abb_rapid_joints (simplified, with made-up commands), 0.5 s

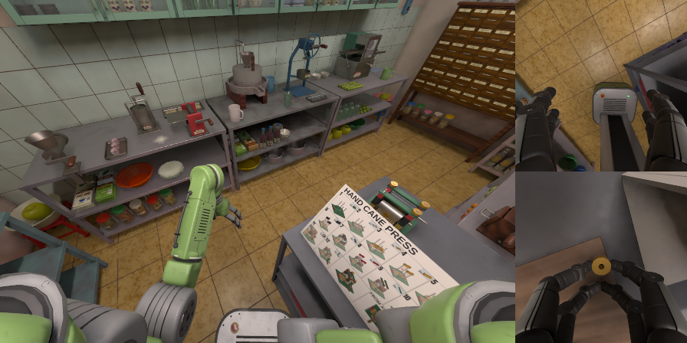R joints 91 -44 73 83 58 -145 -40, 78 -490 22, 0 0 -100, 99 13 0, 20, tips 18 -17 146, 18 19 146, -18 5 146, -18 -6 146. L joints -8 -35 93 56 117 151 -145, 434 148 88, 0 0 -100, 0 -100 0, 126, tips 18 74 147, 18 -74 147, -18 -74 147, -18 74 147. Torso joints 679. Base. Camera 112 0 707, 69 1 -72, 1 -100 0
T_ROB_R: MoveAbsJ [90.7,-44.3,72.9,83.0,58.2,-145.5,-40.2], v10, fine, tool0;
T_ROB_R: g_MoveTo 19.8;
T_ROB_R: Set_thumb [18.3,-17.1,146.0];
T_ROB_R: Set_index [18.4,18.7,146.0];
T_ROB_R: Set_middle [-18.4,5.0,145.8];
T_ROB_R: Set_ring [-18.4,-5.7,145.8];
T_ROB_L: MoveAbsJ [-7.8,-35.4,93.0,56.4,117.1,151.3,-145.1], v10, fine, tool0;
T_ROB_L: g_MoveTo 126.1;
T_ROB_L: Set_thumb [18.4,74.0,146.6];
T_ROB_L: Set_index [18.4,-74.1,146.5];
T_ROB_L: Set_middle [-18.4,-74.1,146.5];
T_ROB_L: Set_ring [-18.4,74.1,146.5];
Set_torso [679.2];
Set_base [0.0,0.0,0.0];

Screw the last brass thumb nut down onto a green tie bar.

T_ROB_R: MoveAbsJ [89.7,-45.6,81.3,78.8,63.5,-152.0,-39.1], v80, fine, tool0;
T_ROB_R: g_MoveTo 4.2;
T_ROB_R: Set_thumb [18.3,-0.1,139.0];
T_ROB_R: Set_index [18.4,-5.3,136.0];
T_ROB_R: Set_middle [-18.4,-18.0,132.8];
T_ROB_R: Set_ring [-18.4,15.9,133.2];
Set_base [-0.1,0.0,0.0];
